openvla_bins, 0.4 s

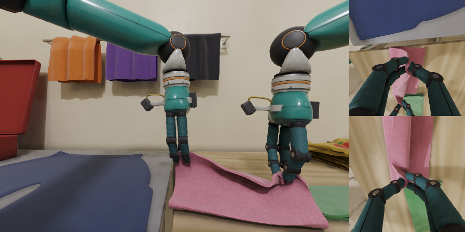R 209 104 282, -7 100 -2, 20 3 98, 0, tips 0 -11 146, 12 4 147, -12 5 147. L 16 85 328, 7 100 -2, 20 1 98, 0, tips 0 8 146, 12 -5 147, -12 -4 148. Base. Head 6 0. Camera 960, 0 -100 0

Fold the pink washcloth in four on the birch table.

129 137 134 121 128 128 0 128 128 128 128 128 128 128 128 128 129 140 139 125 128 130 0 128 128 128 128 128 128 128 128 128 128 128 128 128 128
